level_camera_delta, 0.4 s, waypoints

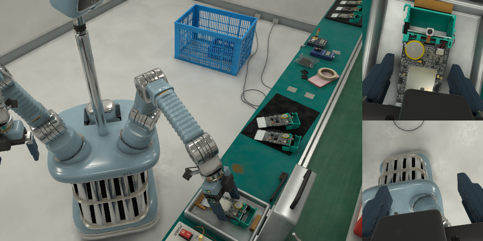R -465 724 595, 0 100 0, -98 0 -21, 94. L 156 860 525, 40 88 -26, -54 0 -84, 77. Camera 894, 1 69 72, 100 -1 0

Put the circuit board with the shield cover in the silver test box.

L498492501500500500501
